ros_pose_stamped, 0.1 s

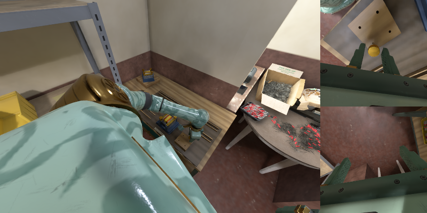R 371 -187 1086, 0 -1 -100, 0 100 -1, 110. L 392 249 904, 0 0 -100, 58 81 0, 37. Base. Head 60 48. Camera 63 68 1547, 34 58 -74, 86 -51 0
right_pose: {position: {x: 0.3708, y: -0.1874, z: 1.0862}, orientation: {x: -0.001, y: 1.000, z: -0.003, w: 0.001}}
right_gripper: {position: 0.1100}
left_pose: {position: {x: 0.3916, y: 0.2490, z: 0.9036}, orientation: {x: -0.305, y: -0.952, z: -0.002, w: 0.000}}
left_gripper: {position: 0.0372}
base: {forward: 0.0000, left: 0.0000, turn_left: 0.000}
head: {pan: 1.039, tilt: 0.835}

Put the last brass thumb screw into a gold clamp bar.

right_pose: {position: {x: 0.3709, y: -0.1874, z: 1.0862}, orientation: {x: -0.001, y: 1.000, z: -0.003, w: 0.001}}
left_pose: {position: {x: 0.3919, y: 0.2491, z: 0.9038}, orientation: {x: -0.305, y: -0.952, z: -0.001, w: -0.004}}
left_gripper: {position: 0.0002}
head: {pan: 1.038, tilt: 0.835}
